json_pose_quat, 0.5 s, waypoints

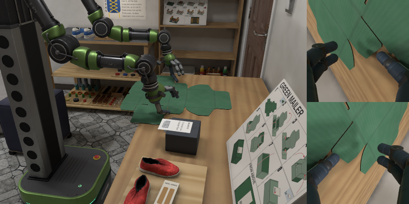R 675 -155 844, 50 55 -67, 30 62 73, 63, tips 0 -40 146, 12 40 146, -12 40 146. L 675 187 844, 51 -55 -67, -31 61 -73, 64, tips 0 40 146, 12 -41 146, -12 -41 146. Base. Camera 795 -1217 1378, -17 88 -44, 98 18 -1
{"right": {"position": [0.675, -0.155, 0.844], "rotation": [0.185, 0.247, 0.880, 0.362], "gripper": 0.063, "thumb": [0.000, -0.040, 0.146], "index": [0.012, 0.040, 0.146], "middle": [-0.012, 0.040, 0.146]}, "left": {"position": [0.675, 0.187, 0.844], "rotation": [0.186, -0.252, 0.877, -0.364], "gripper": 0.064, "thumb": [0.000, 0.040, 0.146], "index": [0.012, -0.041, 0.146], "middle": [-0.012, -0.041, 0.146]}, "base": [0.000, 0.000, 0.000]}

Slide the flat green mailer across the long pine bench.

{"right": {"position": [0.678, -0.155, 0.846], "rotation": [0.185, 0.246, 0.879, 0.363], "gripper": 0.069, "thumb": [0.000, -0.045, 0.145], "index": [0.012, 0.041, 0.146], "middle": [-0.012, 0.041, 0.146]}, "left": {"position": [0.674, 0.187, 0.853], "rotation": [0.186, -0.251, 0.877, -0.366], "gripper": 0.056, "thumb": [0.000, 0.033, 0.146], "index": [0.012, -0.033, 0.146], "middle": [-0.012, -0.033, 0.146]}}
